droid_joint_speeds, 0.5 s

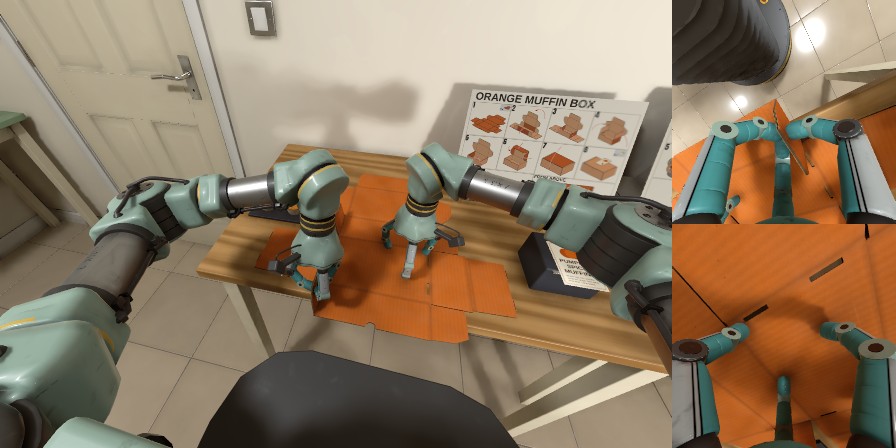R joints 85 15 -91 79 -127 104 91, 547 -40 17, 0 1 -100, -51 86 1, 88, tips 0 -52 146, 46 26 145, -44 25 146. L joints 73 33 -73 115 -136 132 124, 386 131 46, -21 0 -98, -1 100 0, 1, tips 0 11 132, 6 -5 132, -6 -5 132. Torso joints 283. Base. Head 14 44. Camera 102 21 523, 70 17 -69, 24 -97 0

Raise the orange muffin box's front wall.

[0.00, 0.00, 0.00, 0.00, 0.00, 0.00, 0.00, 0.35, 0.000, 0.000, 0.000, 0.000, 0.000, 0.000, 0.000, 0.000, 0.000, 0.14, -0.07, -0.07, -0.36, 0.04, -0.02, -0.25, 1.00, 0.000, 0.000, 0.000, 0.000, 0.000, 0.000, 0.000, 0.000, 0.000, 0.000, 0.000, 0.000, 0.000, 0.00, 0.00]
